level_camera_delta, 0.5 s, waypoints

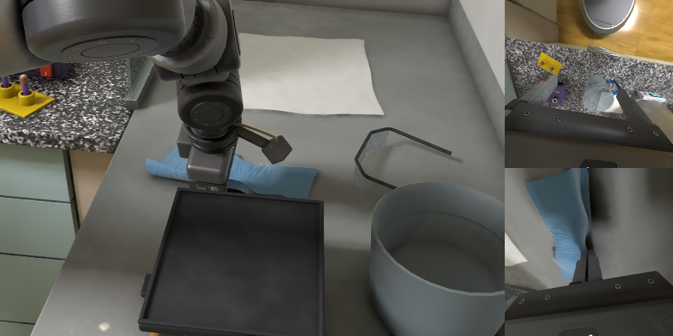R -18 537 691, 6 93 37, -16 37 -91, 2. L -545 285 880, 0 100 0, -99 0 16, 110. Camera 557, 3 59 81, 100 -5 0

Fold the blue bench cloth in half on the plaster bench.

R500500500500500500514 L500500500
